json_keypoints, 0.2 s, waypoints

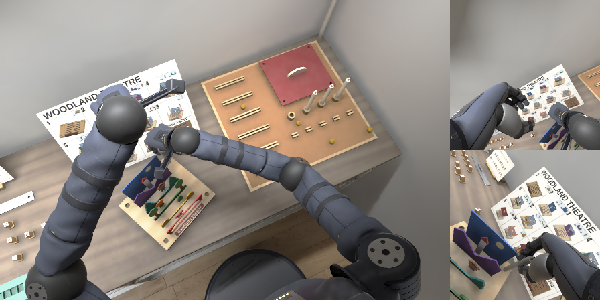R 634 3 135, 0 0 -100, 90 43 0, 4, tips 15 36 124, 24 54 125, 7 57 125, -10 43 56, -22 41 51. L 610 25 446, 0 0 -100, -100 0 0, 30, tips 15 -24 124, 21 -69 126, 4 -69 125, -12 -70 122, -27 -72 109. Base. Camera 249 27 1083, 28 -19 -94, -56 -83 0
{"right": {"points": [633.9, 3.5, 255.2, 622.9, -1.9, 135.2, 644.8, 8.6, 135.1], "thumb": [15.0, 36.5, 124.2], "index": [24.1, 54.2, 125.2], "middle": [6.6, 57.3, 125.2], "ring": [-9.9, 43.2, 55.5], "little": [-22.0, 41.4, 50.7]}, "left": {"points": [609.8, 25.2, 566.3, 584.8, 25.2, 446.3, 634.5, 25.3, 446.3], "thumb": [15.1, -24.4, 124.4], "index": [21.0, -68.8, 125.6], "middle": [4.1, -69.2, 125.4], "ring": [-12.4, -70.2, 121.7], "little": [-27.4, -72.3, 109.3]}, "base": [0.0, 0.0, 0.000]}

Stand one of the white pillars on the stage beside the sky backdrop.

{"right": {"points": [636.2, 3.0, 249.3, 627.2, -1.5, 129.3, 645.2, 7.2, 129.3], "thumb": [16.5, 52.3, 118.6], "index": [22.1, 46.7, 122.7], "middle": [5.9, 47.4, 120.3], "ring": [-10.0, 43.4, 55.4], "little": [-21.4, 41.5, 51.5]}, "left": {"points": [609.4, 24.9, 566.5, 584.5, 24.9, 446.5, 634.2, 25.0, 446.5], "thumb": [15.2, -24.4, 124.5], "index": [20.9, -69.0, 125.6], "middle": [4.1, -69.1, 125.4], "ring": [-12.5, -70.1, 121.7], "little": [-27.3, -72.1, 109.3]}, "base": [0.8, 0.0, 0.000]}
